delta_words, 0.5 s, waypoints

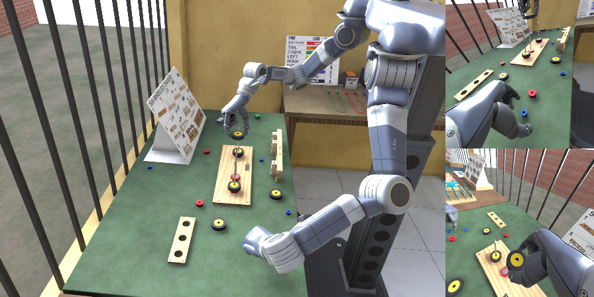R 59 586 1031, 15 91 -39, -91 -2 -40, 30, tips 15 14 124, 15 72 125, 6 45 63, -10 43 56, -22 42 50. L 140 742 641, 29 91 30, 64 5 -77, 40, tips 15 -10 125, 15 -84 126, 6 -44 74, -10 -41 66, -22 -39 59. Base. Camera 776, 1 53 85, 100 -1 0

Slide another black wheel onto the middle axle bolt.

R left 2 down 20 near 31 tipaway 0 close 15t500509499i501492499m500499501r500499500l501500501 L away 1 tipaway 0 close 1t500500500i500500500m500500500r500500500l500500500 B500500500
